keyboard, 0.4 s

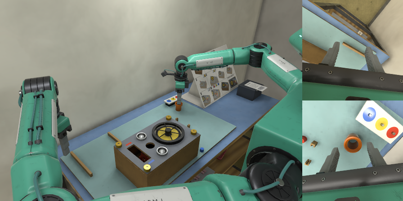R 156 633 1076, 0 100 0, 12 0 99, 61. L -295 494 531, 0 100 1, -92 0 39, 56. Base. Camera 716, 0 51 86, 100 0 0

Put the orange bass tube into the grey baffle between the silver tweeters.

R> f20 w1
